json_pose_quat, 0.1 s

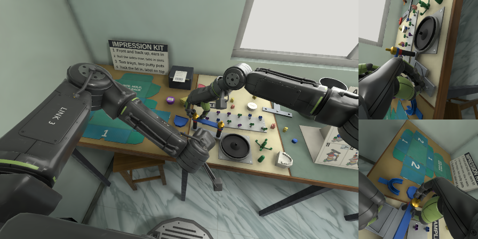R 511 17 95, 0 -1 -100, 22 97 -1, 26, tips 15 26 124, 24 67 126, 6 67 125, -10 40 66, -21 39 59. L 405 -3 26, 28 32 -90, -77 64 -2, 0, tips 10 -39 123, 22 -42 120, 7 -52 124, -10 -41 61, -22 -40 55. Base. Camera 98 12 561, 63 11 -77, 17 -98 0
{"right": {"position": [0.511, 0.017, 0.095], "rotation": [0.000, -0.112, -0.994, 0.006], "gripper": 0.026, "thumb": [0.015, 0.026, 0.124], "index": [0.024, 0.067, 0.126], "middle": [0.006, 0.067, 0.125], "ring": [-0.010, 0.040, 0.066], "little": [-0.021, 0.039, 0.059]}, "left": {"position": [0.405, -0.003, 0.026], "rotation": [0.202, -0.417, 0.882, 0.086], "gripper": 0.000, "thumb": [0.010, -0.039, 0.123], "index": [0.022, -0.042, 0.120], "middle": [0.007, -0.052, 0.124], "ring": [-0.010, -0.041, 0.061], "little": [-0.022, -0.040, 0.055]}, "base": [0.000, 0.000, 0.000]}

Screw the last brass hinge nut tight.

{"right": {"position": [0.512, 0.017, 0.095], "rotation": [0.001, 0.066, -0.998, 0.002], "little": [-0.021, 0.039, 0.060]}, "left": {"position": [0.402, 0.001, 0.015], "rotation": [0.200, -0.415, 0.883, 0.092], "thumb": [0.012, -0.042, 0.123], "index": [0.027, -0.055, 0.125], "middle": [0.006, -0.051, 0.124], "ring": [-0.010, -0.041, 0.060], "little": [-0.021, -0.040, 0.054]}}
